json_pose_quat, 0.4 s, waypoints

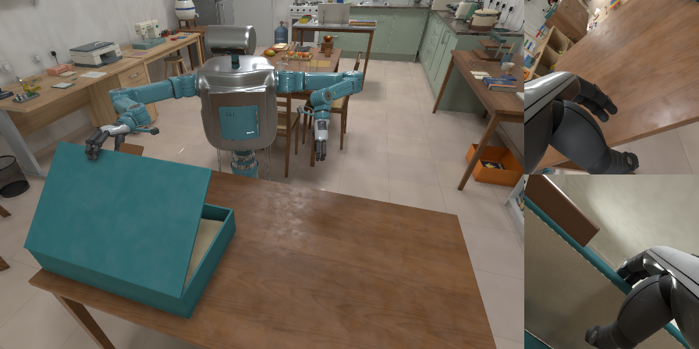R 715 -393 1112, 71 -26 -65, 61 -22 76, 54, tips 15 12 124, 21 81 125, 4 81 125. L 482 332 951, 0 -1 -100, -100 0 0, 57, tips 15 -11 124, 21 -83 125, 4 -83 125. Base. Camera 1465 87 1592, -80 1 -60, 3 100 -2
{"right": {"position": [0.715, -0.393, 1.112], "rotation": [0.344, 0.744, 0.520, 0.240], "gripper": 0.054, "thumb": [0.015, 0.012, 0.124], "index": [0.021, 0.081, 0.125], "middle": [0.004, 0.081, 0.125]}, "left": {"position": [0.482, 0.332, 0.951], "rotation": [0.003, 0.705, -0.709, 0.002], "gripper": 0.057, "thumb": [0.015, -0.011, 0.124], "index": [0.021, -0.083, 0.125], "middle": [0.004, -0.083, 0.125]}, "base": [0.000, 0.000, 0.000]}

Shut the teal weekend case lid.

{"right": {"position": [0.698, -0.387, 1.088], "rotation": [0.349, 0.742, 0.520, 0.241], "thumb": [0.015, 0.013, 0.124]}, "left": {"index": [0.021, -0.082, 0.125]}}
